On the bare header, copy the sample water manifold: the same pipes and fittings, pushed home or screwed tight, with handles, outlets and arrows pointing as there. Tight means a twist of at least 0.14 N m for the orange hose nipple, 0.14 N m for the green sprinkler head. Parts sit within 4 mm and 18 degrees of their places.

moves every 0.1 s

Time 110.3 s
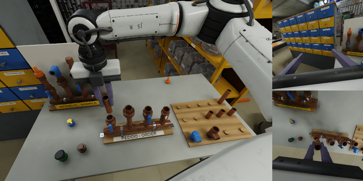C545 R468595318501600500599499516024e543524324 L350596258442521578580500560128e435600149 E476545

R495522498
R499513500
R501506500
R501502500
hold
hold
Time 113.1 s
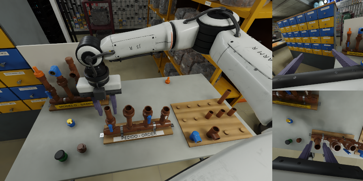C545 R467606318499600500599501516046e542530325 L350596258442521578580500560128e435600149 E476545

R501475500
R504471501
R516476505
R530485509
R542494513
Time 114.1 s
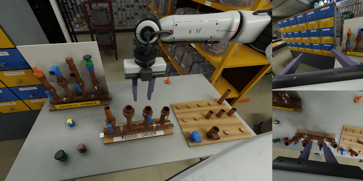C545 R505598330499600500599501516046e578528322 L350596258442521578580500560128e435600148 E476545

R550509515
R550509516
R550508516
R550508515
R550509515
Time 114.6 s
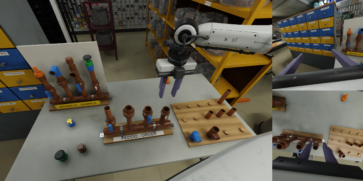C545 R533603339499600500599501516046e601534311 L350596258442521578580500560128e435600149 E476545

R550509516e528507476
R550508516e525506476
R550508516e522508477
R551509516e518506478
R550509516
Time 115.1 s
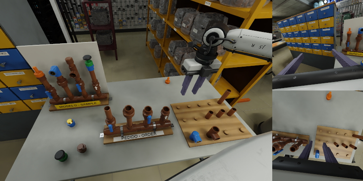C545 R561608349499600500599501516046e615538298 L350596258442521578580500560128e435600149 E476545

R550508516
R550508515
R550508515
R550509515
R550509516
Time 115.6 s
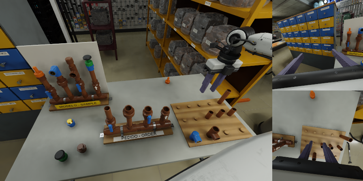C545 R589613358499600500599501516046e621541290 L350596258442521578580500560128e435600149 E476545

R550508516
R550508516
R550509516
R549509516
R549509516
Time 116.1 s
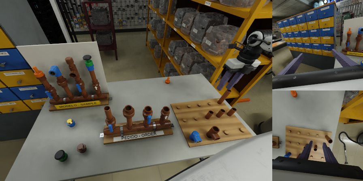C545 R617618367499600500599501516046e620542291 L350596258442521578580500560128e435600149 E476545

R543510514
R535511512501499499500
R522510508
R511508505
R504504503
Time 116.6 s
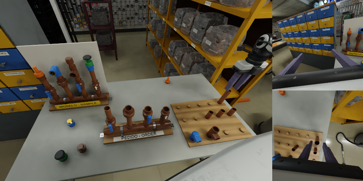C545 R631623371499600500599501517046e614543299 L350596258442521578580500560128e435600149 E476545

R501502501
hold
hold
hold
R499507500e498498503 Le500500499
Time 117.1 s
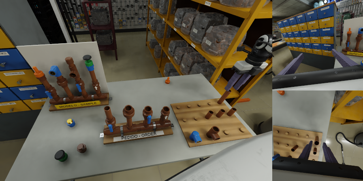C545 R631623371499600500599500517046e614543299 L350596258442521578580500560128e435600149 E476545

R498514500
R499521500
R500526499
R500522500
R499514500
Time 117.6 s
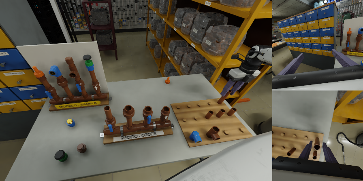C545 R631635371499600500599500517046e612545301 L350596258442521578580500560128e435600148 E476545

R500506500
hold
hold
R500500500500500500460
R500500500500501500460
R500500500500500500460
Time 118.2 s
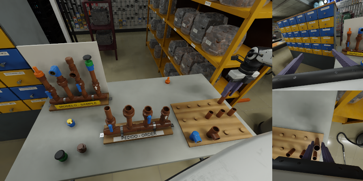C545 R631635371499600500599500516025e612546302 L350596258442521578580500560128e435600149 E476545

R500500500500500500468
hold
hold
R500498500
R500492500
R500487500
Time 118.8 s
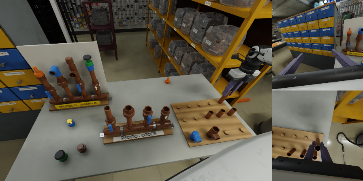C545 R630634371500600500599500516024e612545301 L350596258442521578580500560128e435600148 E476545

R500486500
R500488500
R500493500
hold
hold
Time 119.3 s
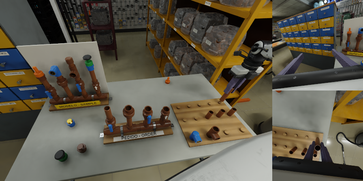C545 R631629371500600501599500516024e613544300 L350596258442521578580500560128e435600149 E476545

R495494498
R488488495
R475483490
R463480485
R456480482499500500500
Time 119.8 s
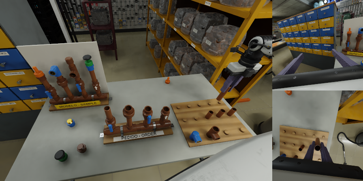C545 R618621366500600501599499516024e619542292 L350596258442521578580500560128e435600149 E476545

R454482481
R453482480
R452482480
R452482480
R452482480
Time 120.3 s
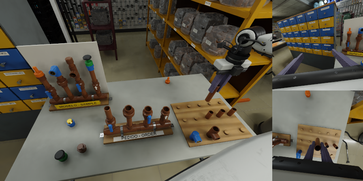C545 R592610355501600501599499516024e623542286 L350596258442521578580500560128e435600149 E476545

R452482480
R452483481
R452483481
R452482480
R453482480e489492516
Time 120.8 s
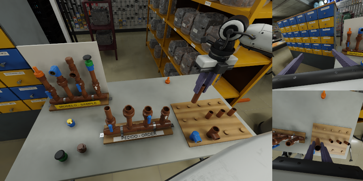C545 R565600343500600501599499516024e620541291 L350596258442521578580500560128e435600149 E476545

R453482481e487490518
R453482481e483487522
R453482481
R454483481
R457486482
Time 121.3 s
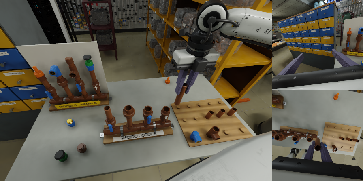C545 R540590332501600500599499516024e610533303 L350596258442521578580500560128e435600149 E476545

R465492486
R474498489
R486504494
R495507499
R499505500
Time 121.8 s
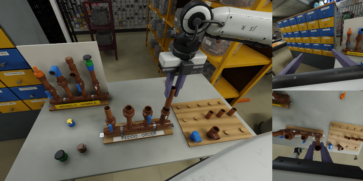C545 R530591328500600500599500516024e602531309 L350596258442521578580500560128e435600149 E476545

hold
hold
hold
R500504501
R500508501
R500510500
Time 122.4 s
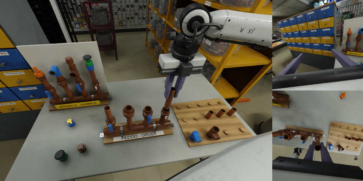C545 R530593328500600500599500516024e603531309 L350596258442521578580500560128e435600149 E476545

R500510500
R500511500
R500512499
R500511500
R500509500
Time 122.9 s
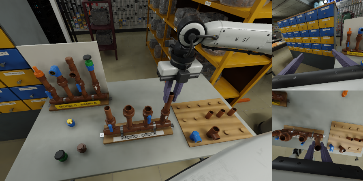C545 R530599328500600500599500516024e603534309 L350596258442521578580500560128e435600149 E476545

R500505500
hold
hold
R500502500500500500510
R500500500500500500522
hold
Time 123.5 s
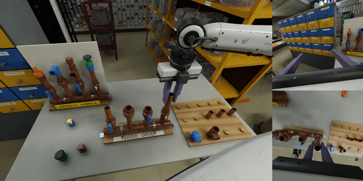C545 R530600328500600500599500516038e603534309 L350596258442521578580500560128e435600149 E476545

hold
R500499500
hold
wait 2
R500494500
R500487500
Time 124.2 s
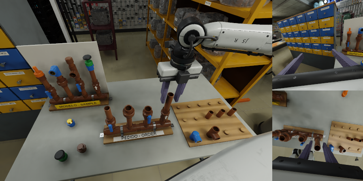C545 R530598328500600500599500516046e603533309 L350596258442521578580500560128e435600148 E476545

R500476500e500490499
R500467500e499487499
R500467500e498489500
R500472500e497492501
R500480500e499493500
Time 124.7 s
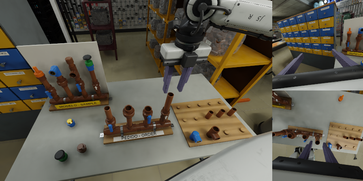C545 R530583328500600500599500516046e602528309 L350596258442521578580500560128e435600149 E476545

R500488500
R500494500
hold
hold
B500500501
B500500509
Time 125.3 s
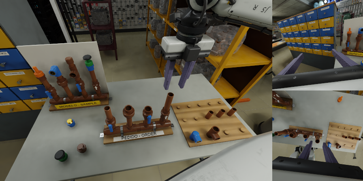C545 R530580328500600500599500516046e601527309 L350596258442521578580500560128e435600149 E476545

B500500524
L499500499 B500500540
R499500500500499500500 B500500553
R499500500 B500500561
R499500500 L500500499 B500500565
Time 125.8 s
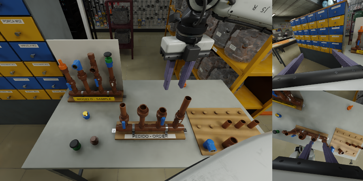C545 R530580328500600500599500517046e601527309 L349596258442521578580500560128e435600148 E476545

B500500563
B500500556
B500500545
B500500530
R501500500 L500500501 B500500514
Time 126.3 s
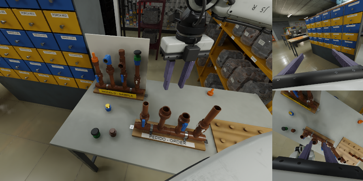C545 R530580328500600500599500517046e601527309 L350596258442521579580500560128e435600148 E476545

R502500500 L501500502
hold
hold
hold
R494498499500500500515
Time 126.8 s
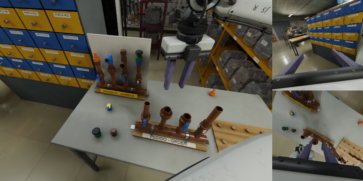C545 R530580328500600500599500517046e602527309 L350596258442521578580500560128e435600149 E476545

R485498497500501500500
R471505495500503500500
R458512493500504500500
R452517493500505500500
R451519492500505500500
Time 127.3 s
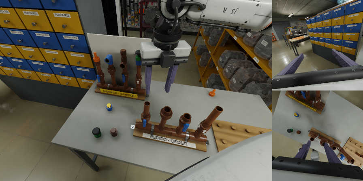C545 R515583326500600500599500512061e587524318 L350596258442521578580500560128e435600149 E476545

R450520491500506501500e455496517
R450522492500507501500
R453526492500507501500
R455530493500506501500
R460535494501506501500
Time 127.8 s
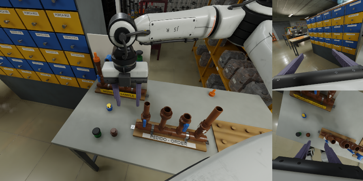C545 R489596320501600500600499500061e561526325 L350596258442521578580500560128e435600149 E476545

R465540495501507501500
R471545496500507501500
R476549497500506501500
R482552498501506501500e480524500
R487552498501506501500e483524499
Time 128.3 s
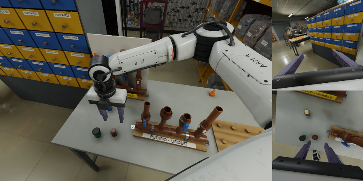C545 R471623317501600500599499486061e543538326 L350596258442521578580500560128e435600149 E476545

R493547499500504501500
R496540501500503501500
R498528501501502501500
R500516500
R500507500
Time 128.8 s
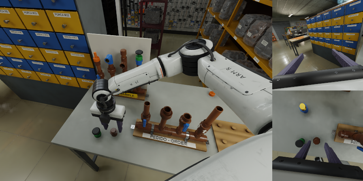C545 R468642317500600500598500481061e538548325 L350596258442521578580500560128e435600149 E476545

R501503500500501500500
hold
hold
hold
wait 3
R497506501
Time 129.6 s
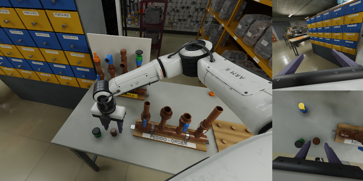C545 R469642317500600500598500480061e538548325 L350596258442521578580500560128e435600149 E476545

R495512502
R496519501
R498523501
R500520500
R500513500
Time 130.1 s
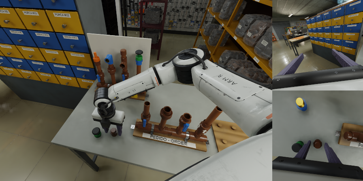C545 R467652317500600500598500480061e535554323 L350596258442521578580500560128e435600149 E476545

hold
R500501500
R500500500500500500460
R500500500500500500460
R500500500500500500460
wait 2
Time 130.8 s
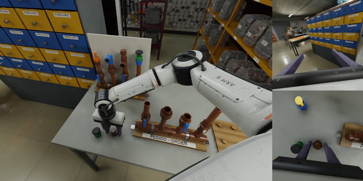C545 R467654318500600500598500480045e535555323 L350596258442521578580500560128e435600149 E476545

R500500500500500500460
R500500500500500500490
R500500500500500500490
R500499500500500500490
R500494500
R500488500
R500487500
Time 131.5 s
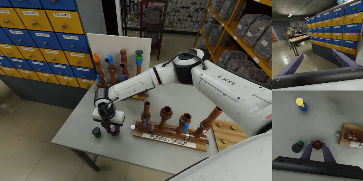C545 R467652317500600500598500481039e536554324 L350596258442521578580500560128e435600149 E476545

R500489500
hold
R500499500
R500500500
hold
R500499500
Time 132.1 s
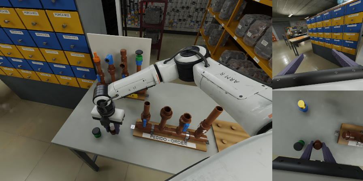C545 R467648317500600500598500480039e536552324 L350596258442521578580500560128e435600149 E476545

R500492500
R501483500500499500500
R502469500500498500500
R503456500500498500500e510472504
R506450501500497500500 Le500499500
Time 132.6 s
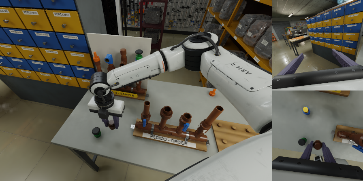C545 R468631318499600501599501483039e539543325 L350595258442521578580500560128e435600149 E476545

R509449501499496499500
R513450501499496499500
R519452501499496500500
R526455502500496500500
R532459503500496499500
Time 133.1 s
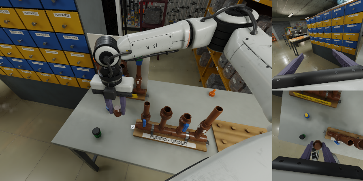C545 R479605319499600501600501491039e552529326 L350596258442521578580500560128e435600148 E476545

R538466504499496499500
R544474505499496499500
R546479505500496499500
R544483505500497499500
R535490504
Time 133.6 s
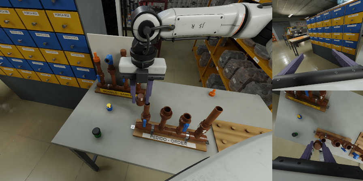C545 R500593321499600501600501498039e576525322 L350596258442521578580500560128e435600148 E476545

R526497503499499499500
R514503502
R505507501
R501506500
hold
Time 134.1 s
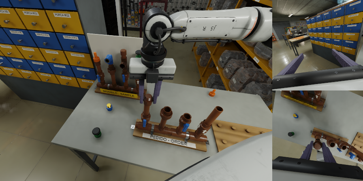C545 R507594322500600500600500499039e583526320 L350596258442521578580500560128e435600148 E476545

hold
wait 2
R500503504
R500506506
R500508505
R500510502
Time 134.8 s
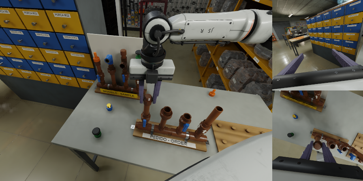C545 R507596324500600500600500499039e583528320 L350596258442521578580500560128e435600148 E476545

R500512500
R500512500
R500512500
R500511500
R500506500
